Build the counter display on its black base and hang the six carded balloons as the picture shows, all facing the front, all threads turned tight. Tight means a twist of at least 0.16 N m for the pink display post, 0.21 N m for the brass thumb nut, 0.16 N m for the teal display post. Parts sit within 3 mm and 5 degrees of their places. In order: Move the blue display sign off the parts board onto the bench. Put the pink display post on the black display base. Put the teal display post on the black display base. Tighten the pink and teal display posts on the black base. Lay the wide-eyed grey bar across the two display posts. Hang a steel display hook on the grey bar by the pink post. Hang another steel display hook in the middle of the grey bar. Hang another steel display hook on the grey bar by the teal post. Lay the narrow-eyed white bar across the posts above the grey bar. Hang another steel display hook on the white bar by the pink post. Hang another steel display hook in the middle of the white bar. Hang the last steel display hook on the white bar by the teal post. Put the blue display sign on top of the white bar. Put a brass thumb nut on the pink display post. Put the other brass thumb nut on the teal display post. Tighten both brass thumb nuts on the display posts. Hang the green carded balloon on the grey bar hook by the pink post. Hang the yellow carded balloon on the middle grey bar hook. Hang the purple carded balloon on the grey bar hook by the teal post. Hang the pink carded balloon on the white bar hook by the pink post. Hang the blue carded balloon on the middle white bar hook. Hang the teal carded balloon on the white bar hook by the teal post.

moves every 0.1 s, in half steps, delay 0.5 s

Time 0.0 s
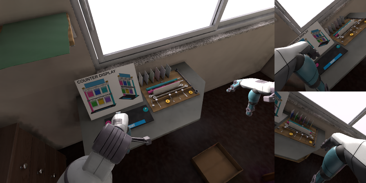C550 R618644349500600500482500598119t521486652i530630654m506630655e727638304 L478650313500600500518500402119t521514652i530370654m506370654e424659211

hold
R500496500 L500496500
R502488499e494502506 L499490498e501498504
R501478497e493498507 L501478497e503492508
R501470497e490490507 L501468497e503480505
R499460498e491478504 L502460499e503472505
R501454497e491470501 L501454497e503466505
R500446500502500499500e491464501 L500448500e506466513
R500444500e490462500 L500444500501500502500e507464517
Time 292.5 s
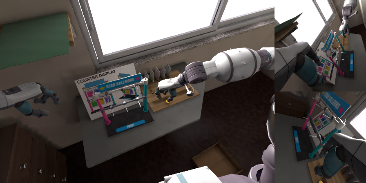C550 R533671376499600502406498533021t522529653i523586654m508555592e673599370 L405613326510598517447520418020t522470653i523414655m508446593e409598194

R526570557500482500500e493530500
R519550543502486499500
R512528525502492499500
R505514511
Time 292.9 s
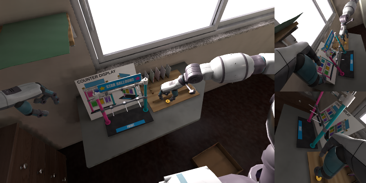C550 R540689389500600500401500516023t521528653i523588654m508555593e676606369 L405613326510598517447520418020t522470653i523414655m508446593e409598194

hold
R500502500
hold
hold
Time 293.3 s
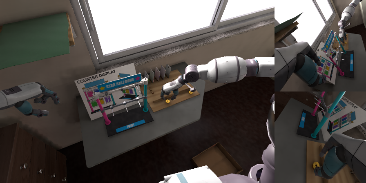C550 R544701398500600500400500506023t521528653i523588654m508555593e674612369 L405613326510598517447520418020t522470653i523414655m508446593e409598194

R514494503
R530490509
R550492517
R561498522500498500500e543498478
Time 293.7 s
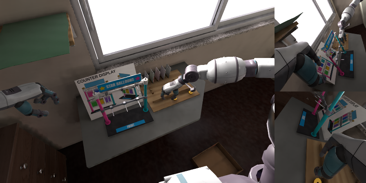C550 R544701399500600500400500506023t521528653i523588654m508555593e674612369 L405613326510598517447520418020t522470653i523414655m508446593e409598194

R553502525e535500481
R536506524501500502500e523504487
R518508517
R508506509
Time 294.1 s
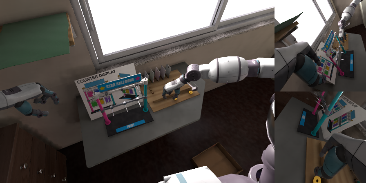C550 R549700401500600500400500506023t521528653i523588654m508555593e679612366 L405613326510598517447520418020t522470653i523414655m508446593e409598194

R502500503
hold
hold
R503514501
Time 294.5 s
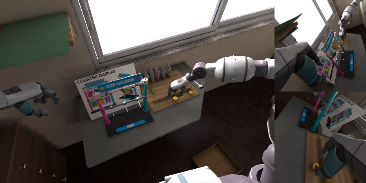C550 R558701405499600501400499505023t521527653i523588654m508555593e684613363 L405613326510598517447520418020t522470653i523414655m508446593e409598194

R504526502
R504530502
R503524501
R502520499500498500500
R502518499
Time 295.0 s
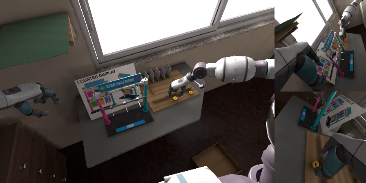C550 R558702406499600501400499505023t521527653i523588654m508555593e684613363 L405613326510598517447520418020t522470653i523414655m508446593e409598194

R500512500
hold
hold
Rt500504500i500498500
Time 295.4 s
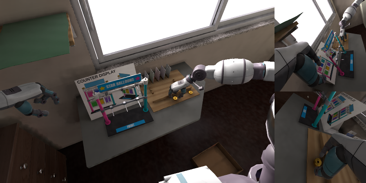C550 R559707406499600501400499505023t521527653i523588654m508555593e684616363 L405613326510598517447520418020t522470653i523414655m508446593e409598194

Rt500505500i500497500
Rt500505500
Rt500505500i500497500
Rt500504500i500497500
Rt500504500i500496500
Rt500505500
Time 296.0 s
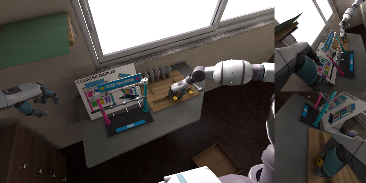C550 R559709406499600501400499505022t521529653i523587654m508555593e683617363 L405613326510598517447520418020t522470653i523414655m508446593e409598194

Ri501496501
Rt500500499
Rt500503499i500498499m500500499
Rt500508498i500494498m500500497
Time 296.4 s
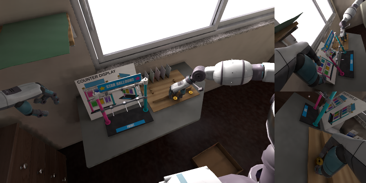C550 R559709406499600501400499505015t522533653i523584654m508555593e683617363 L405613326510598517447520418020t522470653i523414655m508446593e409598194

Rt501513497i501490497m500499496
R500494500m500500496
R500484500i502489497m500500496e503486501
R501472502m500500496e503480501
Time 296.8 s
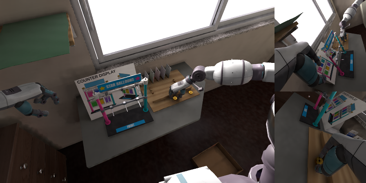C550 R559708406499600501400499505013t521535653i523581656m508555593e683617363 L405613326510598517447520418020t522470653i523414655m508446593e409598194

R500468500m500500496e504482499
R498474501m500500496e504488499
hold
R500496500t502511497m500500496
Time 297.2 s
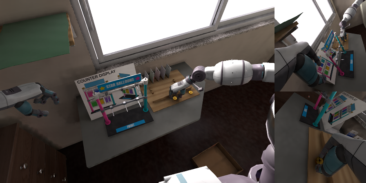C550 R559708406499600501400499505010t521537653i523581655m509554589e684616363 L405613326510598517447520418020t522470653i523414655m508446593e409598194

hold
Rm500500497
R495498489m500501498
R484492470500502500500
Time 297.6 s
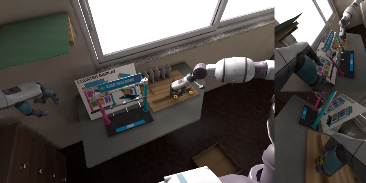C550 R559703406499600501400499505010t521537653i524580654m509555584e684614363 L405613326510598517447520418020t522470653i523414655m508446593e409598194

R472482444
R460470423500502500500e496474505
R451460410500502500500e490470509
R446454409500504500500e480472513
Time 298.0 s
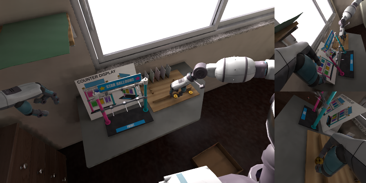C550 R559702406499600501400499505010t521537653i524580654m509555580e685614363 L405613326510598517447520418020t522470653i523414655m508446593e409598194

R442452414498504501500e472480516
R438446419498504501500
R436444423497504499500
R434440427500506500500
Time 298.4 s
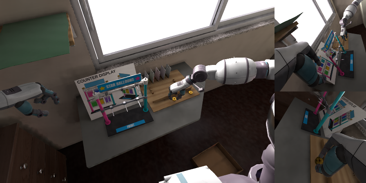C550 R553698393499600501400499506011t521537653i524580654m509556579e684609364 L405613326510598517447520418020t522470653i523414655m508446593e409598194

R431438430500506500500e441478528
R429434434e432472529
R428432440498504501500t503511498e427468528
R426432444498506501500
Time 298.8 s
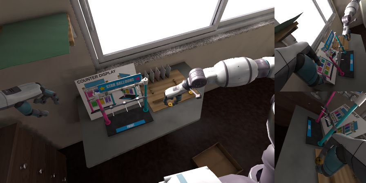C550 R541688376499600501400499509011t521537653i524580654m509556579e677605368 L405613326510598517447520418020t522470653i523414655m508446593e409598194

R424432448500508500500
R422432452500506500500
R419430456500506500500e407458519
R419430458500508500500e401452514
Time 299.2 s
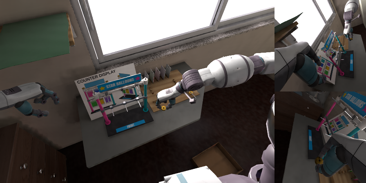C550 R527675361500600501401500513011t521537653i524580654m509556579e664600374 L405613326510598517447520418020t522470653i523414655m508446593e409598194

R417428462500508500500e403452510
R415430468500508500500e402458506
R413430474501508502500e400452498
R409432479501508502500
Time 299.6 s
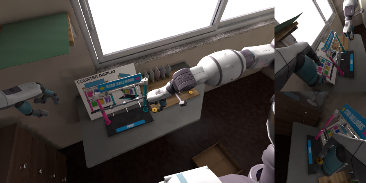C550 R511661351500600500402500518011t522537653i524580654m509556579e646593379 L405613326510598517447520418020t522470653i523414655m508446593e409598194

R406430486501508502500
R405440492500510500500
R403440503500510500500e406460482
R401446511500510500500e409462477
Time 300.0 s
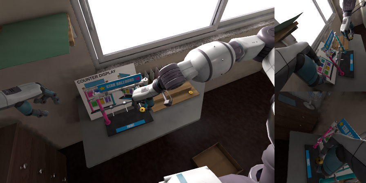C550 R494647343501600500403501523011t522537653i524580654m509556579e626584380 L405613326510598517447520418020t522470653i523414655m508446593e409598194

R399452522501510502500e414472476
R400464534501512502500e416484475
R403470549501512502500
R409490562501512502500
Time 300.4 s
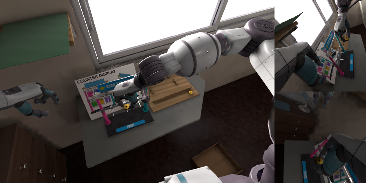C550 R475633341501600500405501530011t522537653i524580654m509556579e605576377 L405613326510598517447520418020t522470653i523414655m508446593e409597194

R423500564501510502500
R442506556e454512485
R465508541502504503500e472504490
R482504524e485504496
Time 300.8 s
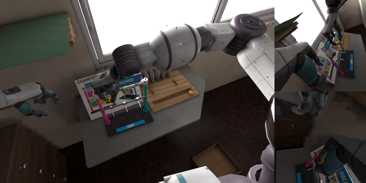C550 R454624346501600500407501537011t522537653i524580654m509556579e587571372 L405613326510598517447520418020t522470653i523414655m508446593e408598194

R495504511e496508501
Re500498500
hold
hold
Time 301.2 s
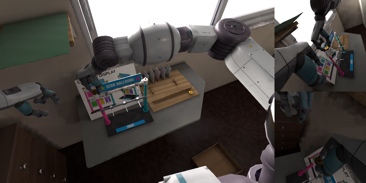C550 R439624357502600499409502542011t522537653i524580654m509556579e577573368 L405613326510598517447520418020t522470653i523414655m508446593e409598194

R500502500500502500500
hold
R500500500
R500502500
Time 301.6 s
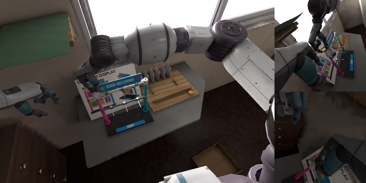C550 R438624359500600500410501543011t522537653i524580654m509556579e576574368 L405613326510598517447520418020t522470653i523414655m508446593e409598194

R503508501
R503512501
R503514501498502501500
R503512501
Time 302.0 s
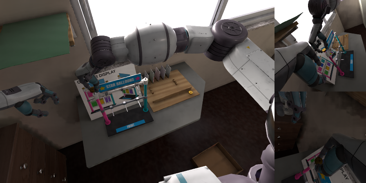C550 R438625359500600500410500544011t522537653i524580654m509556579e576574368 L405613326510598517447520418020t522470653i523414655m508446593e409598194

R503510501
R501508502
R500510500
R500508500
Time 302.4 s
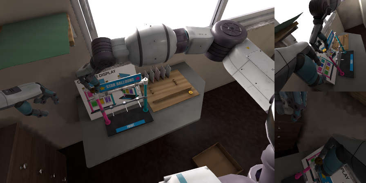C550 R438627359500600499410500544011t522537653i524580654m509556579e577575369 L405613326510598517447520418020t522470653i523414655m508446593e409598194

hold
hold
R500500500
hold
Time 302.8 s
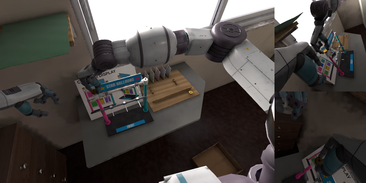C550 R438629359500600499410500544011t522537653i524580654m509556579e577576369 L405613326510598517447520418020t522470653i523414655m508446593e409598194

hold
R500502500
Rt501506499i501495499
Rt500501500i500501500
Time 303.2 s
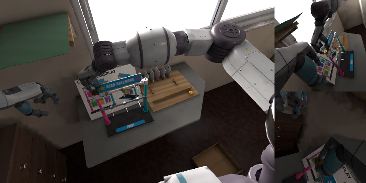C550 R438629359500600499410500544011t522537653i524580654m509556579e577576369 L405613326510598517447520418020t522470653i523414655m508446593e409598194

R500502500t500499500
hold
Rt500499500i500501500
Rt500499500
Rt500495500i499504500
hold
Rt500495500m500499503
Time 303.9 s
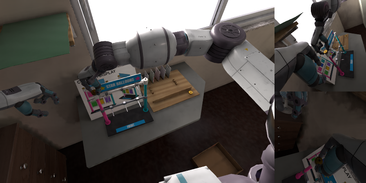C550 R438630359500600499410500544013t522536654i524582655m509556579e577577369 L405613326510598517447520418020t522470653i523414655m508446593e409598194

Rt500498500m500500507
R500490500m500500507
R500472500m500500508
R508452502t500498500i500502500m500499506
R527440504500498500500m500499505e527470504
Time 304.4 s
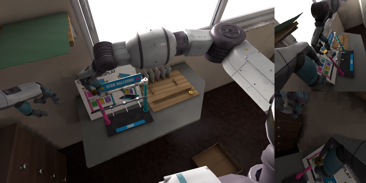C550 R438630359500600499410500544020t522530654i523586655m509555580e577577369 L405613326510598517447520418020t522470653i523414655m508446593e409598194

R551434507m500500503e547460509
R574428510500496500500m500500502e571460515
R591432513500494500500e588470520
R602440518499494498500e597482522
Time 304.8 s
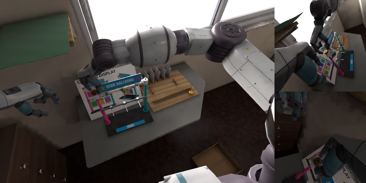C550 R439625359500600499410500545021t522529654i523587655m509554589e577575369 L405613326510598517447520418020t522470653i523414655m508446593e409598194

R605450523497494499500e601490521
R609466525499492498500e607498519
R612482530499492498500e610508517
R614498534499492498500e613514513
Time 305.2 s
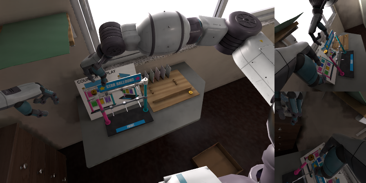C550 R452611361499600500409499542023t522528654i523588655m509554592e591567372 L405613326510598517447520418020t522470653i523414655m508446593e409598194

R612510538499492498500
R611524539499492498500
R606538539498492497500
R603548542498492497500e603544498
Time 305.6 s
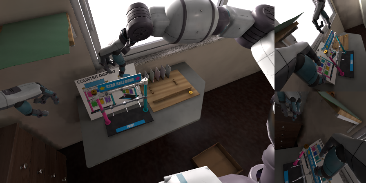C550 R474603366499600500407499538023t522528654i523588655m509554592e613566376 L405613326510598517447520418020t522470653i523414655m508446593e409598194

R598554542499492498500e601544492
R597560540499492498500e599550489
R593564538499492498500e594550485
R590568541499494498500
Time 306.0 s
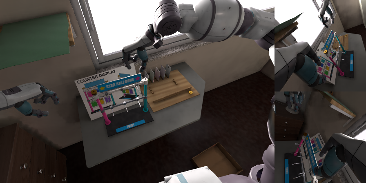C550 R497607374499600500405499532023t522528654i523588655m509554592e636573377 L405613326510598517447520418020t522470653i523414655m508446593e409598194

R587572540499494498500
R583574541500494500500
R582578539500492500500e571552474
R581580537499492498500e568544471
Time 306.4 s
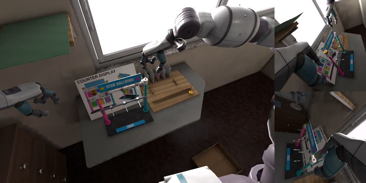C550 R517618383499600500404499527023t522528654i523588655m509554592e656583375 L405613326510598517447520418020t522470653i523414655m508446593e409597194

R581580537499494498500e564542469
R578582537502494499500e558544468
R576584538502494499500e555544468
R573586537500494500500e551540468
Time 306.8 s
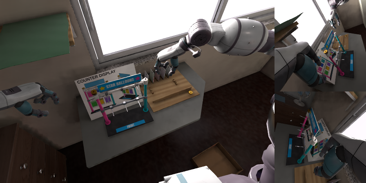C550 R534634391499600500403499522023t522528654i523588655m509554592e673595370 L405613326510598517447520418020t522470653i523414655m508446593e409598194

R573586537500494500500
R572586536500494500500
R574586535500494500500
R572588536500494500500e533532470
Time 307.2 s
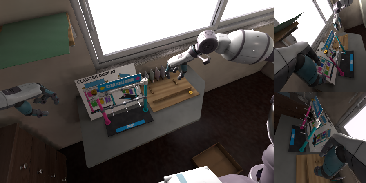C550 R548648398500600501402500518023t522528654i523588655m509554592e683601365 L405613326510598517447520418020t522470653i523414655m508446593e409598194

R571588534502494499500
R571588534502494499500
R570592532499494498500
R571590534500494500500e517532479
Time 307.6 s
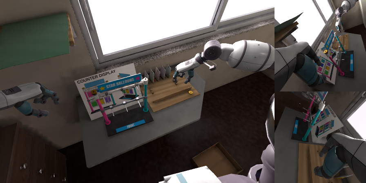C550 R565668406499600500401499513023t522528654i523588655m509554592e694612357 L405613326510598517447520418020t522470653i523414655m508446593e409598194

R563580530502494499500e513524484
R551564521502496499500e510522486
R532540515e503514493
R517522508
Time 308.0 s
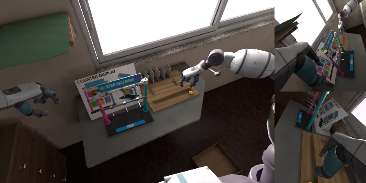C550 R579686414499600500400499509023t522528654i523588655m509554592e700619351 L405613326510598517447520418020t522470653i523414655m508446593e409598194

R508508504
hold
R500500500
R500500500500498500500
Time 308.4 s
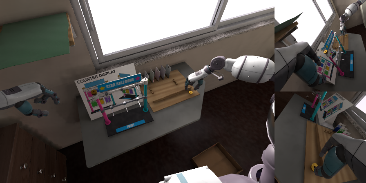C550 R590700418499600501400499506023t522528654i523588655m509554592e702624348 L405613326510598517447520418020t522470653i523414655m508446593e409598194

hold
hold
hold
R497514499
R494526499500502500500
